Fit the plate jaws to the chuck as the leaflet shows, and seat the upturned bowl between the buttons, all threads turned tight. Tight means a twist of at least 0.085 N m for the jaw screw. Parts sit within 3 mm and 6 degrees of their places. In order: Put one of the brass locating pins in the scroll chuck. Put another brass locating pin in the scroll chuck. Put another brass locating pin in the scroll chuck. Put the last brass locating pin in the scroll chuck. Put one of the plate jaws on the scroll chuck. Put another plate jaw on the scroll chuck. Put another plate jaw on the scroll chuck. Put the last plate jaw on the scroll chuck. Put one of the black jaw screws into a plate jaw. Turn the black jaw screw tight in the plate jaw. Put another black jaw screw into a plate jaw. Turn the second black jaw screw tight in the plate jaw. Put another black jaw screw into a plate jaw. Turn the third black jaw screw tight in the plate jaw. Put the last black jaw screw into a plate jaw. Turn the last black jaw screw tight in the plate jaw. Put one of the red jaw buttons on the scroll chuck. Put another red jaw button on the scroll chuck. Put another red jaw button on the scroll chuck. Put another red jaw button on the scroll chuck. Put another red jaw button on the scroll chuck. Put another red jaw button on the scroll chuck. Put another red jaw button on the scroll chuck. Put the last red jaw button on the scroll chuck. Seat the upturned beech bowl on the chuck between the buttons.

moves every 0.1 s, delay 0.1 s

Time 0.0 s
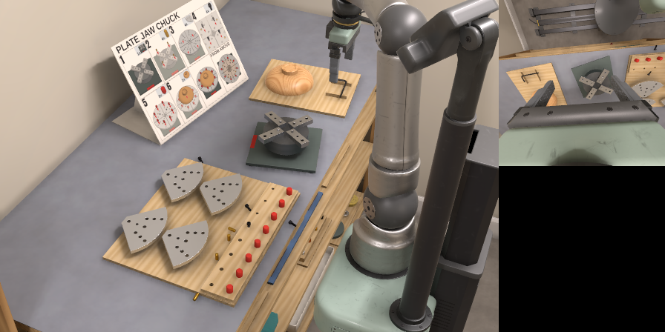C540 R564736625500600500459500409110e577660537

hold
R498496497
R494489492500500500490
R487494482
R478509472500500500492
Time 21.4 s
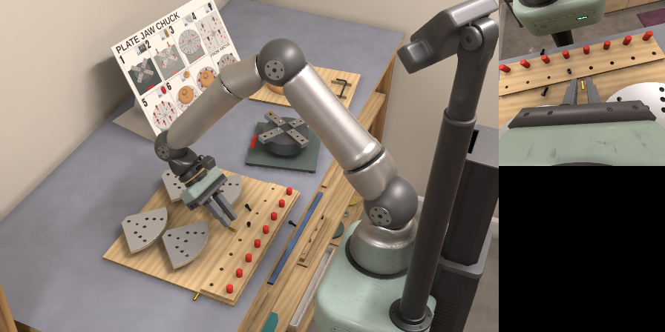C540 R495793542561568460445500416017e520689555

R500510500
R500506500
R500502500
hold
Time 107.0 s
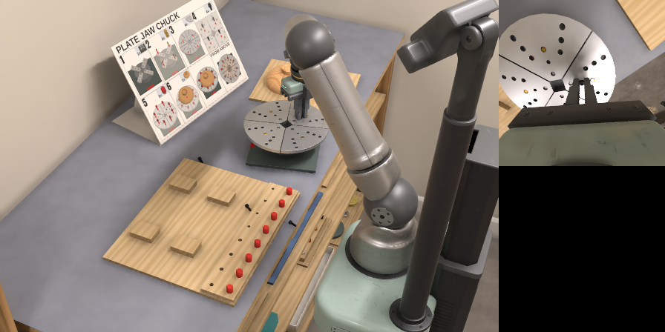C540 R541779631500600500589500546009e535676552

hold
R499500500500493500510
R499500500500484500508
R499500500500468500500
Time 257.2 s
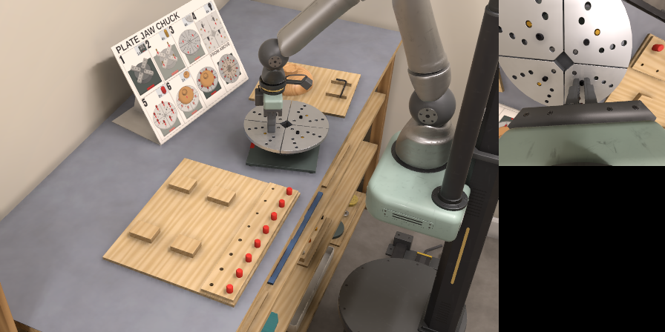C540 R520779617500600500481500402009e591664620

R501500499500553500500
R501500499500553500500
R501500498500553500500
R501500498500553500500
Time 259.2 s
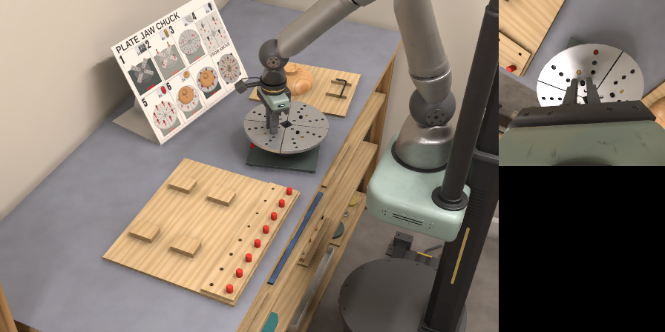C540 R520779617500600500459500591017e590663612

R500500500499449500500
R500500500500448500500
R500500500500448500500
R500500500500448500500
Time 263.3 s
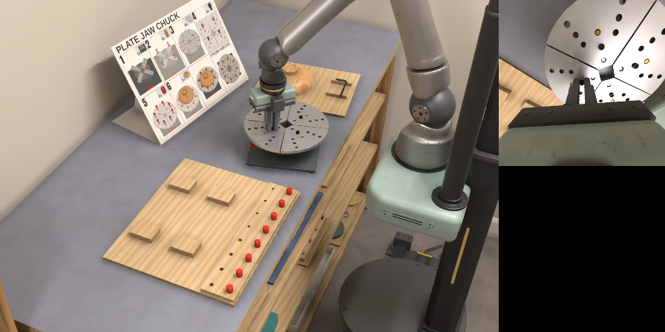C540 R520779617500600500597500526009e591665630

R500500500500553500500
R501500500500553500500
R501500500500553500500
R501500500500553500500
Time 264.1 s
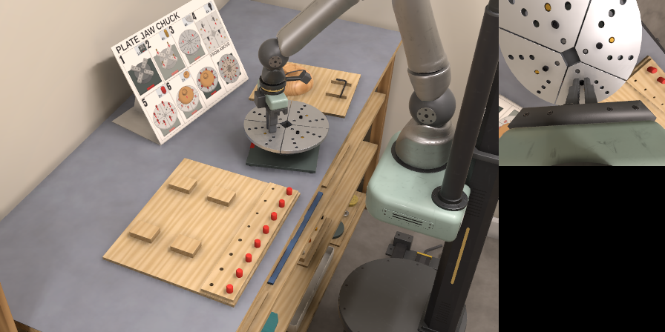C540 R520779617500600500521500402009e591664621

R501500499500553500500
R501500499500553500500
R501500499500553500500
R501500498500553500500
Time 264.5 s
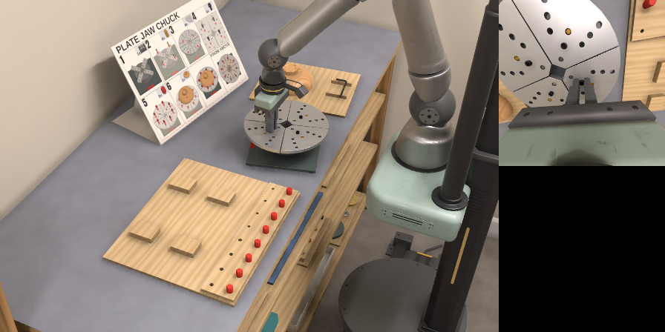C540 R520779617500600500444500417009e590664618

R501500498500553500500
R501500498499552500500
R501500498499552500500
R501500498500553500500
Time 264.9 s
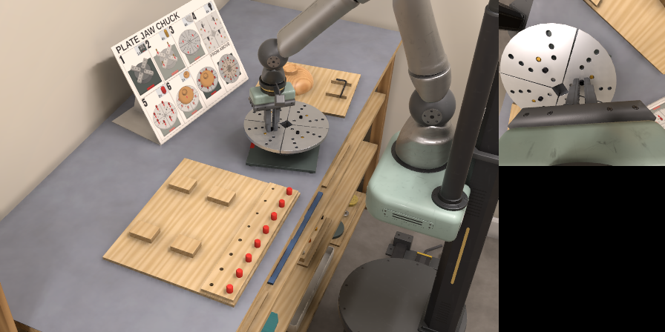C540 R520779617500600500401500484009e590663615

R500500498500553500500
R500500498500553500500
R500500498500553500500
R500500498500553501500
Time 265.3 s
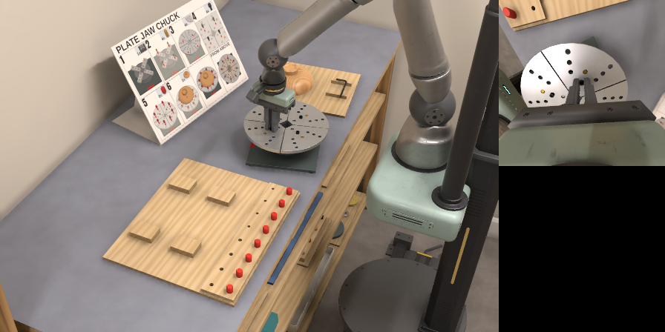C540 R520779617501600500420500560009e590663613

R500500498500549501500
R500500498500530500500
hold
hold
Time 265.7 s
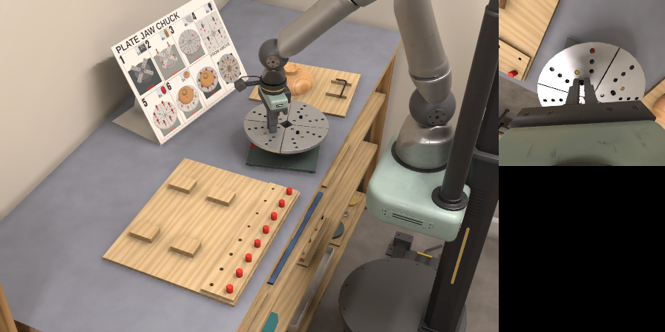C540 R520779617500600500474500597009e590663611

hold
R500500499499493500510
R500500499499484500508
R500500499500468500500
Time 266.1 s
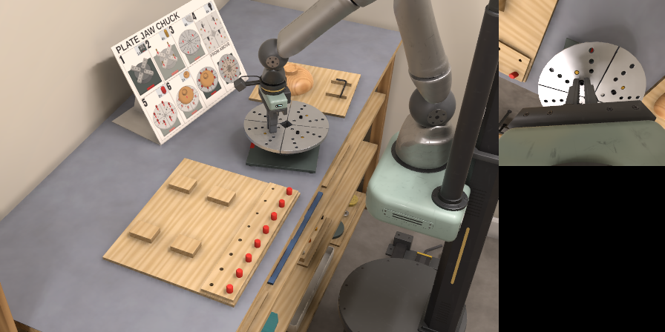C540 R520779617500600500472500596010e590663611

R500500500500454500500
R500500500500449500500
R499500500500449500500
R500500500500448500500
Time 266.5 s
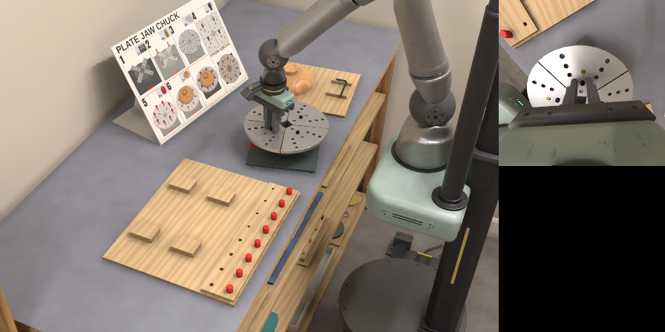C540 R520779617500600500422500562017e590663613

R500500500500448500500e500500510
R500500500499448500500
R500500501500449500500
R500500500500449500500
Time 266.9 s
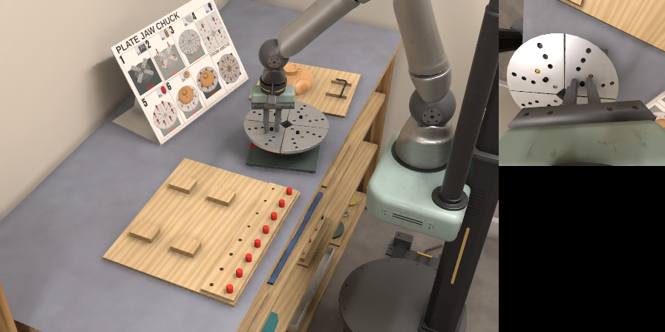C540 R520779617500600500401500488017e591663616

R500500499500448500500
R500500500500448499500
R500500500500448499500
R500500500500448500500
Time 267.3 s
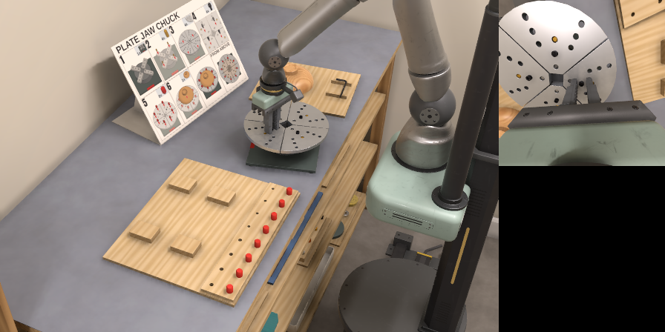C540 R520779617500600500439500421017e591663618

R500500500500448500500
R500500500500449500500
R500500500500449500500
R500500500500448500500
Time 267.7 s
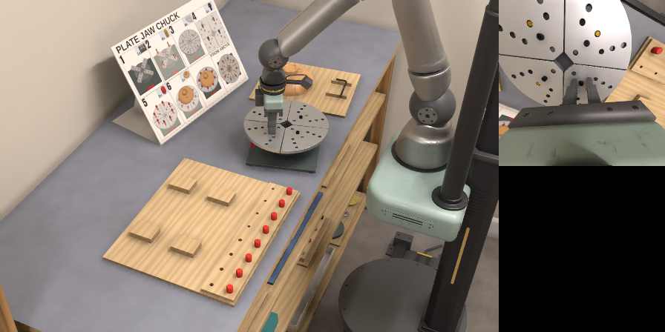C540 R520779617500600500523500403017e591664622

R500500500500448500500
R500500500500448500500
R500500500500448500500
R500500500500449500500
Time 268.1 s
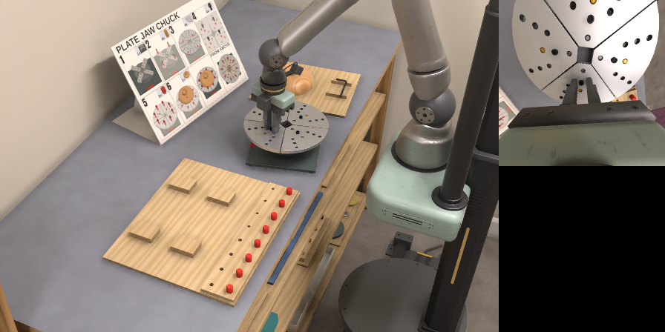C540 R520779617500600500586500448017e591664625

R500500500500449500500
R500500500500448499500
R500500500500448499500e499504515
R500500500500448500500
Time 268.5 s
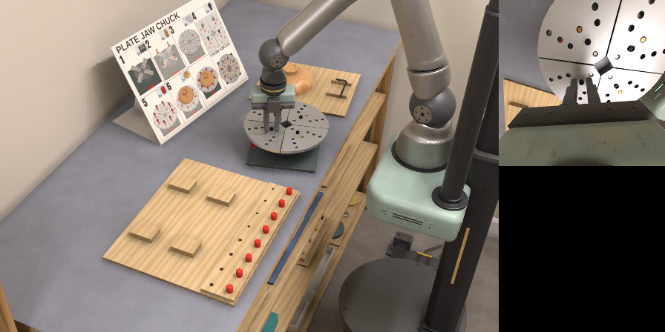C540 R520779617500600500599500515017e591665628

R500500501500448500500
R500500500500449500500
R500500500499452500500
R500500500499470500500
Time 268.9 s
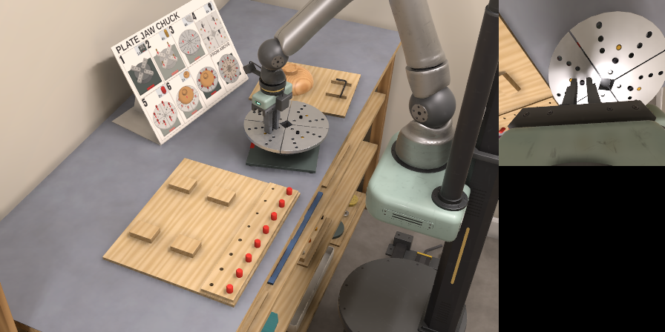C540 R520779617500600500559500581017e591667635

hold
R500500500
R500500500500500500483
hold
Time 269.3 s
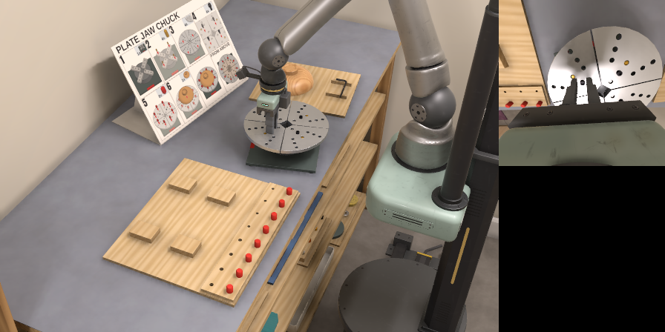C540 R520779617500600500535500594017e590667638

hold
hold
R500500499500504500500
R500500499500523500500
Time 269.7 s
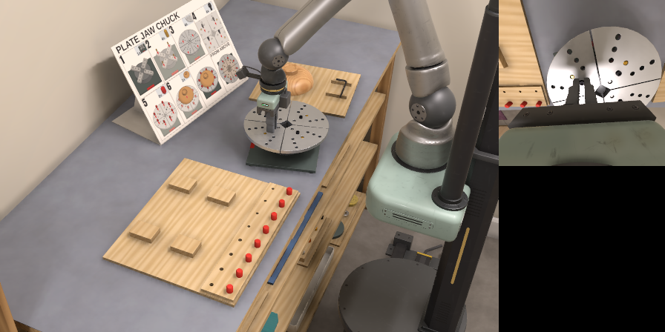C540 R520779617500600500535500594009e590667638

R500500499500543500500
R500500499500551500500
R500500499500553500500
R500500499501553500500
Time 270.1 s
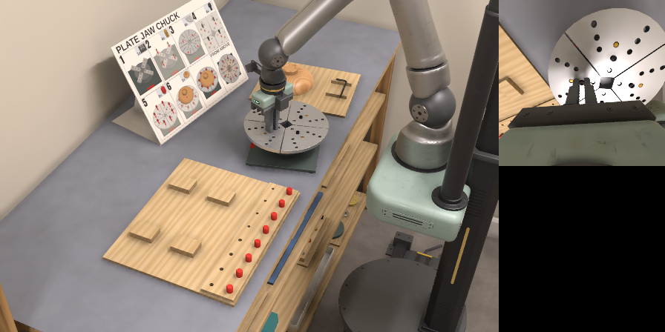C540 R520779617500600500584500554009e591666631

R500500499500553500500
R500500499500553500500
R500500499500553500500
R500500499500553500500
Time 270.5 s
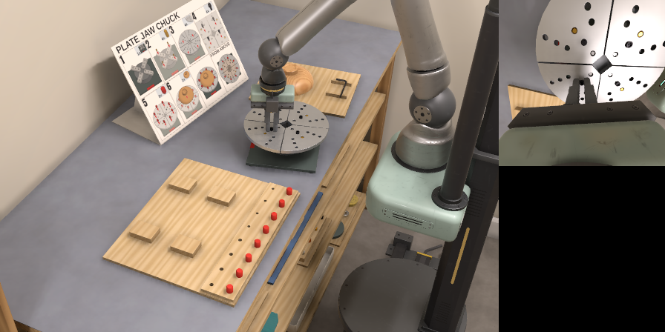C540 R520779617500600500599500486009e591665627

R501500499500553500500
R501500499500553500500
R501500499500552500500
R501500499500552500500
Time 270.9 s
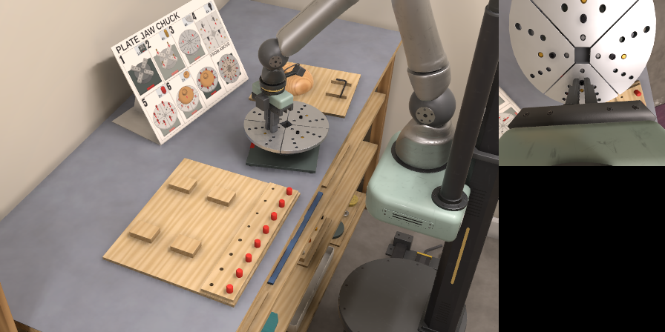C540 R520779617500600500558500418009e591664623

R501500499500553500500
R501500499500553500500
R501500499500553500500
R501500499499553500500
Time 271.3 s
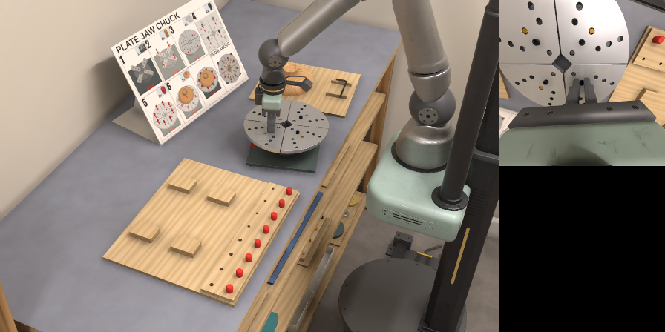C540 R520779617500600500481500402009e591664619

R501500499499553500500
R501500499500553500500
R501500499500553500500
R501500498500552500500
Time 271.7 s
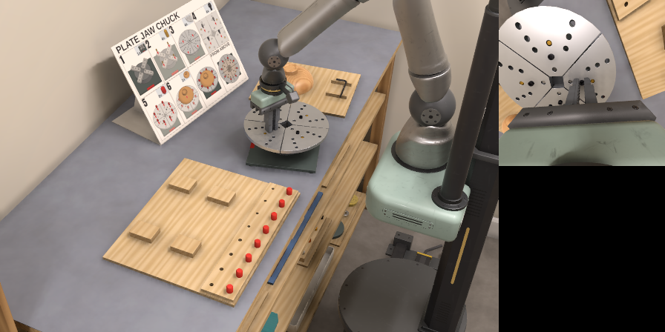C540 R520779617500600500416500446009e591663617

R501500498499553500500
R501500498499553500500
R500500499500552500500
R500500498500553500500
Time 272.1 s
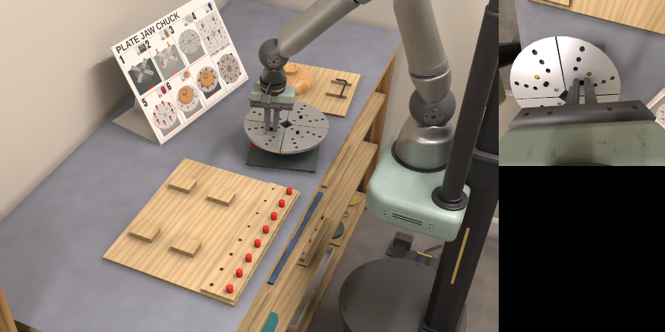C540 R520779617500600500403500524009e591663614

R500500498500553500500
R500500498500553500500
R500500499500549500500
R500500499500530500500
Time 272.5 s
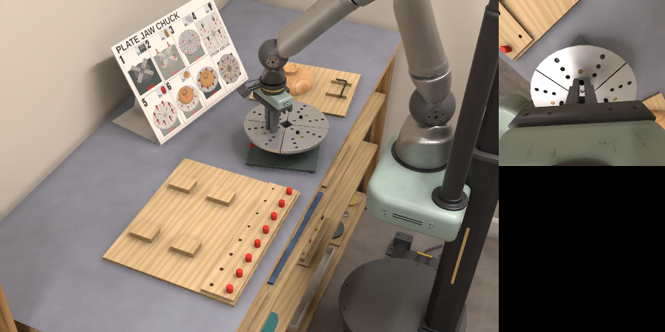C540 R520779617500600500451500587009e590663611

R500500499500510500500
hold
hold
R500500499500493500510
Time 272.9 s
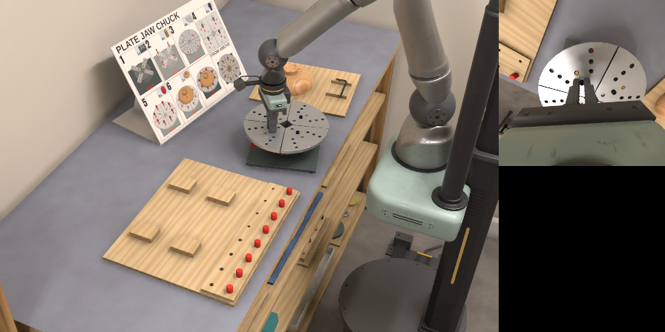C540 R520779617500600500476500597009e590663611

R500500499500484500508
R500500499499468500500
R500500500499455500500
R500500500500449500500
